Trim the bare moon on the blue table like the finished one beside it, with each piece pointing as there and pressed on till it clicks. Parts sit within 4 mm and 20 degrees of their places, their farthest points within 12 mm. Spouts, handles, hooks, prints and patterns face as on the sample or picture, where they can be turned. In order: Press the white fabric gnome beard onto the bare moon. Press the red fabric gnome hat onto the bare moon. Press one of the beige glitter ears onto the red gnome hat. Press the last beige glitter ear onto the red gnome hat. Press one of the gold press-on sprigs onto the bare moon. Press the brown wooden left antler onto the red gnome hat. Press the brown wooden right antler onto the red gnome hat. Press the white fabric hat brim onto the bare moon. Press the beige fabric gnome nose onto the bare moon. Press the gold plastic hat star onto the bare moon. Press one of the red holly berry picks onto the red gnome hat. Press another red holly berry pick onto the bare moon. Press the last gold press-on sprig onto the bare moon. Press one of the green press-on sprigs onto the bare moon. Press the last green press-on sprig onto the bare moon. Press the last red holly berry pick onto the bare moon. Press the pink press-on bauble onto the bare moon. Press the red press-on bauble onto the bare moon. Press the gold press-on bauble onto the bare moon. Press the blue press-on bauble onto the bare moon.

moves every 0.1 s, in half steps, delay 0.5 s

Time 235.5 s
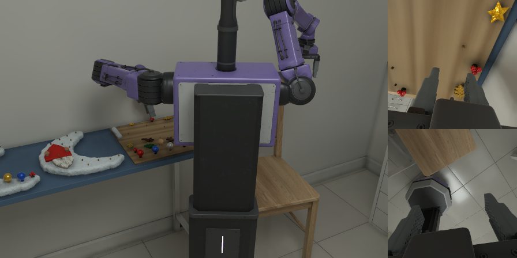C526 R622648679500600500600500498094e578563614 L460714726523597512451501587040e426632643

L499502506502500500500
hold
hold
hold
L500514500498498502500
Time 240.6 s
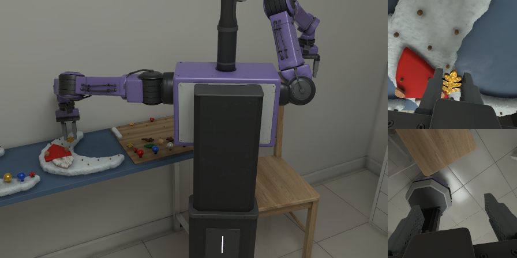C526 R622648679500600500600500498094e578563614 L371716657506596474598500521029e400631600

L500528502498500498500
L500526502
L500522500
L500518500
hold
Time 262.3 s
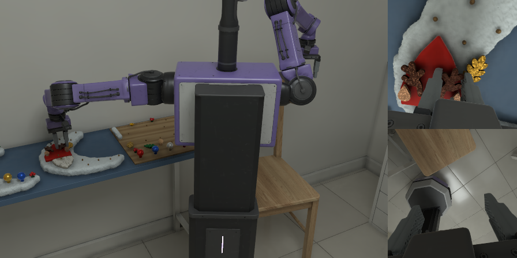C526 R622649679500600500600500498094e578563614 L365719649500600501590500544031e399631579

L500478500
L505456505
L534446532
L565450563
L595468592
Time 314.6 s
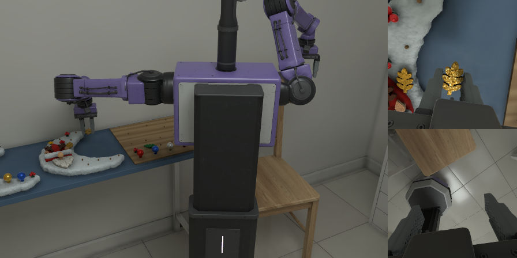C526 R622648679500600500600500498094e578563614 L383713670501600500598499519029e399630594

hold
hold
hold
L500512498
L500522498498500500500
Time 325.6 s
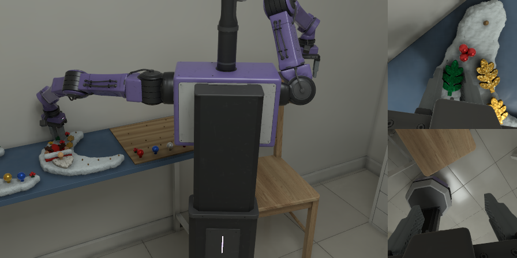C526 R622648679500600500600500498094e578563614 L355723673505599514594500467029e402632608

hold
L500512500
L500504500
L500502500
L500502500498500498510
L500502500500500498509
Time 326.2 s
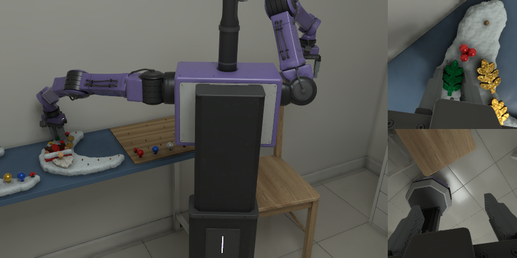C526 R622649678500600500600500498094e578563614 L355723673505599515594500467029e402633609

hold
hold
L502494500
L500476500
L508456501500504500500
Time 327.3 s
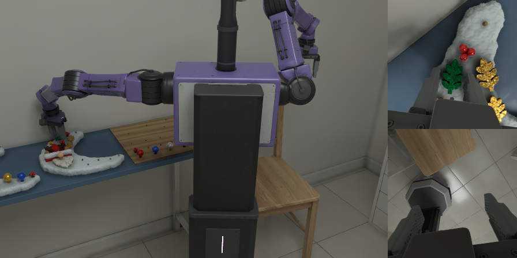C526 R622648679500600500600500498094e578563614 L356719673506599514594499466038e401630604

L664496523503598494500
L663496521501602494500
L659500519501606494500
L655500518501604494500
Re500500500 L651502517499604494500e516496569
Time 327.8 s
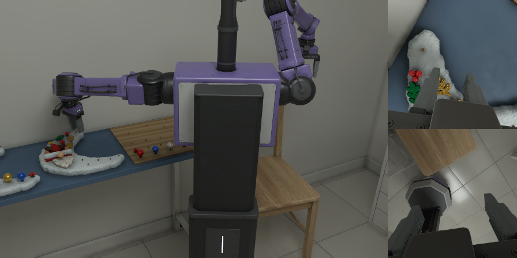C526 R622648679500600500600500498094e578563614 L383713677512599511571500429038e399630595

L647502517499604496500
L647504517499604496500
L647504519499604496500
L649504519497604495500
L651504519497602495500
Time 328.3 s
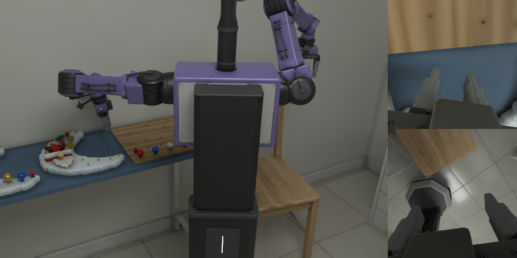C526 R622648679500600500600500498094e578563614 L416712681519598501505500400038e401628604

L653506520497600495500e570504610
Re500502498 L654508522497596495500e582512608
L654510522496590497500e597516606
L656512522496582497500e610516602
L654514522498568500500e615520591
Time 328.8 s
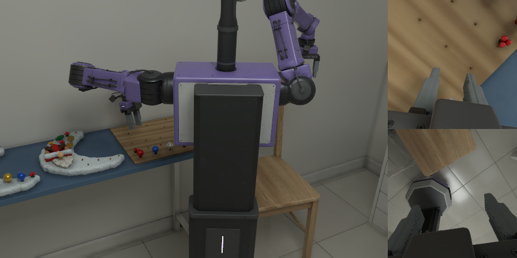C526 R622648679500600500600500498094e577563614 L447713685516597485435499424038e409627624

L648518523500554500500
L621520519500534500500
L591520514
L549516508
L522508503
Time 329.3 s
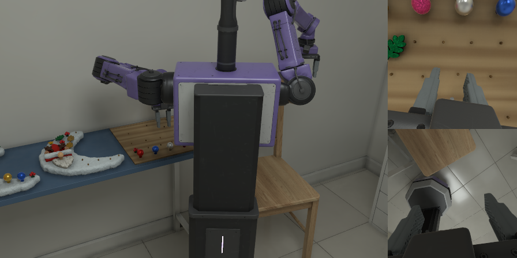C526 R622648679500600500600500498094e578563615 L479715689504596474402499481038e429629646

hold
hold
hold
hold
hold
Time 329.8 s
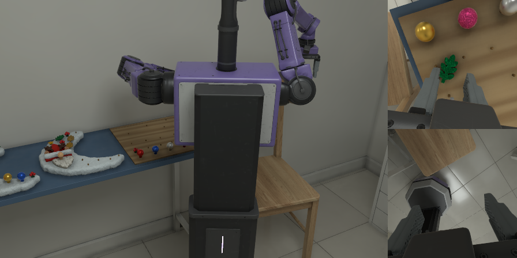C526 R622648679500600500600500498094e578563614 L500719692498596473400499501038e445633654

hold
L498500500
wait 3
L502514500500500498500
L502528500
L502540500
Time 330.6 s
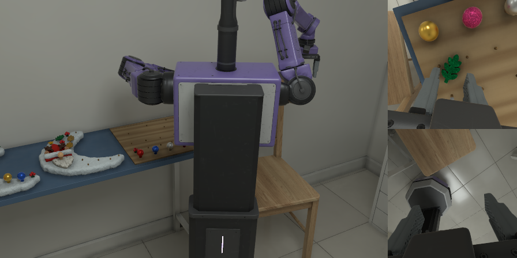C526 R622648679500600500600500498094e578563614 L500719692499596474400499500038e444633654

L500544502
L502536502
L502526500e503522496
L500514498e500514498
hold
L498502500
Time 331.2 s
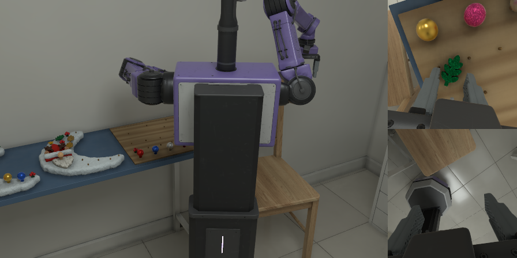C526 R622648679500600500600500498094e578563614 L500724692500596474400500500038e446635654

hold
L500500500500500500462
hold
hold
L500500500
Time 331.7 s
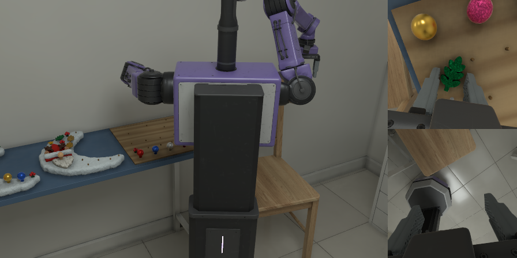C526 R622648679500600500600500498094e578563614 L500728692500596474400500501038e446638654

hold
hold
L500476500
L492452499500496500500
L454438497500478500500
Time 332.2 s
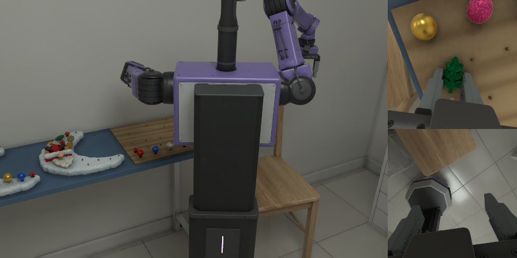C526 R622648679500600500600500498094e578563614 L500728692500596474400500501029e446638654

L406442494500456500500e409460460
L364456491498432500500e383466435
L346468490498414498500e373476416
L341478492498402500500
L347484493498396500500
L355486494498394500500
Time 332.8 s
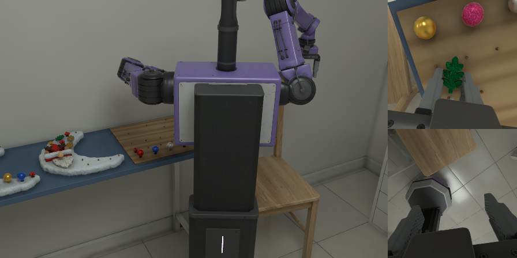C526 R622649679500600500600500498094e578563614 L495720692502597474400500491029e439632652

L359490494500392500500
L363492495500392500500
L365494497500392500500
L365496497500392500500
L365496499500392502500
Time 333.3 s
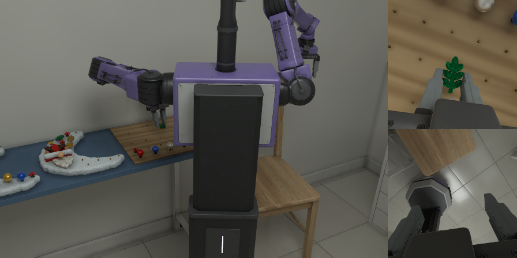C526 R622648679500600500600500498094e578563614 L463714691519596481429500430029e416628634

L363496499500392502500
L359496496500394500500
L351498495500394500500
L345498496500394500500
L337502495500396500500
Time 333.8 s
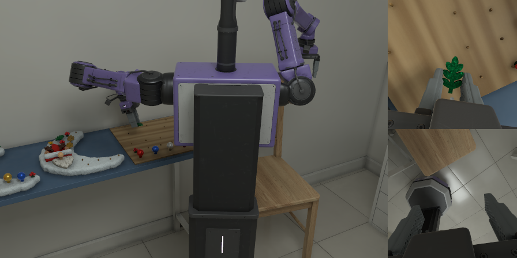C526 R622648679500600500600500498094e578563614 L434713690527596501499501400029e404627615

L331502494500400500500
L329506492500412502500
L337508491500426502500
L365514493500452502500
L400516495
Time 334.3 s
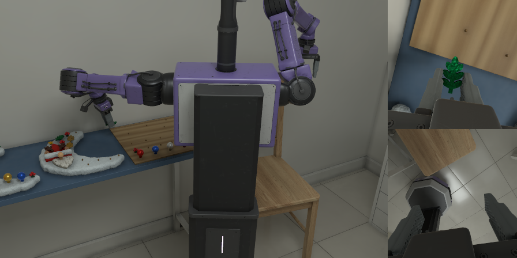C526 R622648679500600500600500498094e578563614 L403713690519596519569500428029e400628602

Re500498500 L441514499e506510525
Le504508513
L494502501
hold
hold
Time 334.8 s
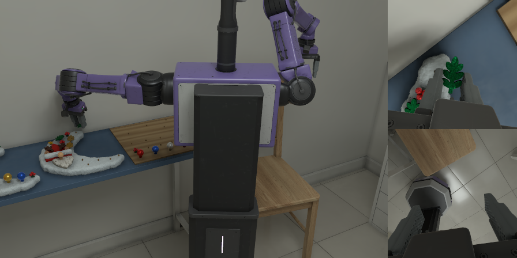C526 R622648679500600500600500498094e578563614 L372715688509596525595500469029e401629605

hold
hold
hold
L502500498
hold
hold
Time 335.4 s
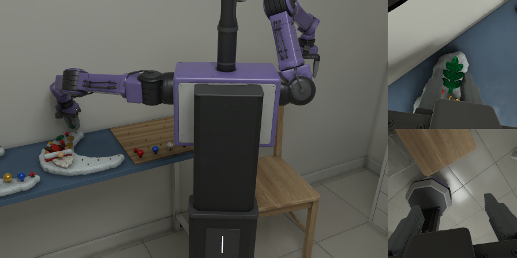C526 R622648679500600500600500498094e578563614 L369716688508596525595500469029e401630606

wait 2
L500504502500504500500
L497508504500508500500
L497516504
L498520502
L500524500
L500522500
L500522498
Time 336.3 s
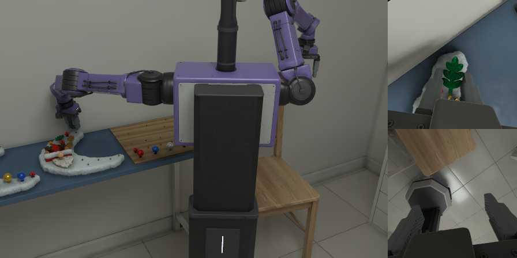C526 R622648679500600500600500498094e578563614 L369716688508596525595500468029e401630607

L502518500
hold
L500506500
hold
hold
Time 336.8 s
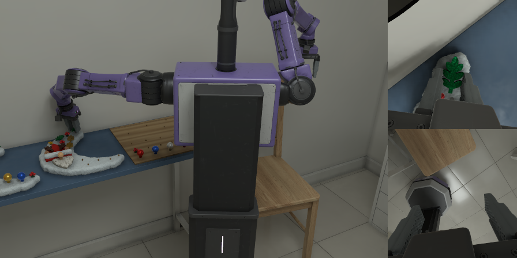C526 R622648679500600500600500498094e578563614 L369720689509596525594500465029e402631610

hold
L500512500
L500522500
L500524500
hold
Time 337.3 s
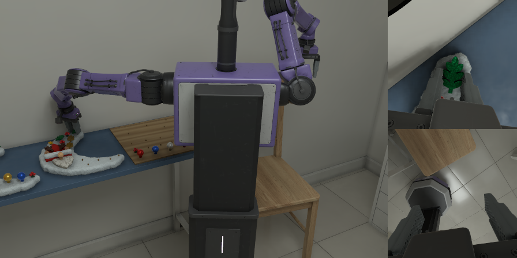C526 R622648679500600500600500498094e578563614 L369722689509596525594501465029e403632611

hold
hold
L500512498
L498504498
L500502498
L500500498496502499510
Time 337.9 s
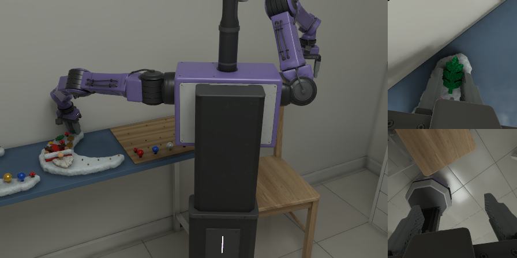C526 R622648678500600500600500498094e578563614 L369722689509596527594501466029e403632611

L500500498498502500509
L500496500
L500476500500500500500
L507456497
L539444484496496499500
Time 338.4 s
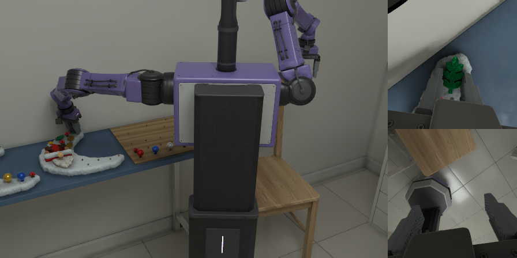C526 R622648679500600500600500498094e578563614 L369723689509596526594500466039e403632611

L578446466492492501500
L617460449488488502500
L637474440485484504490
L648488436483482503500
L648496434481480503500e497508443
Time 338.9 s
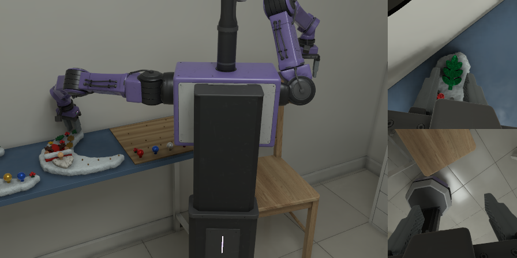C526 R622648679500600500600500498094e578563614 L370717688509596525594500466038e401630607

L650502432479478503500e500504462
L650506430479478503500e499498480
L650510430480480501500
L650514432480480501500
L646520434482482499500
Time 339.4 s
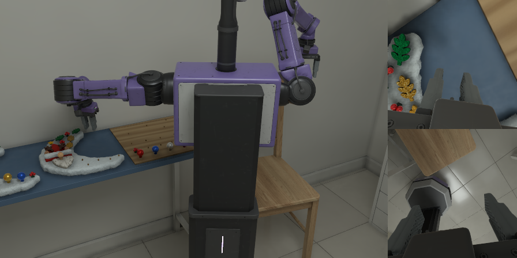C526 R622648679500600500600500498094e578563614 L396712676504599516597500476028e399631588

L639524437486486500500
L613528449490492498500
L585528461
L548520477496498497500
L524512490
